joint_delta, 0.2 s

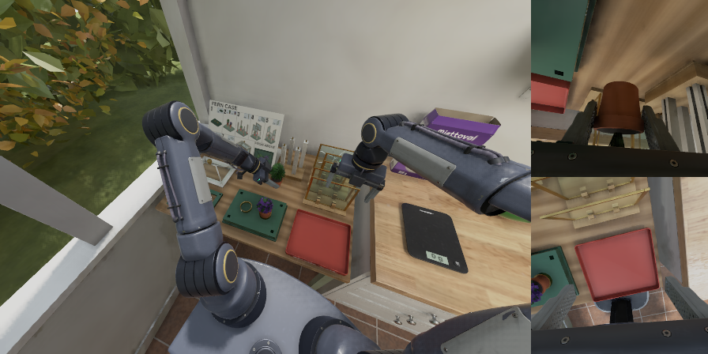R joints -27 30 6 87 -20 76 40, 444 -34 283, 0 0 -100, 0 -100 0, 110. L joints 29 37 5 102 40 39 -122, 508 238 98, 33 -62 -71, 88 47 0, 54. Torso joints 531. Base. Camera 41 38 740, 56 30 -77, 48 -88 0

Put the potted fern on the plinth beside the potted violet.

R500500500499500501500500 L523428473529460605462490 T499 B500500500
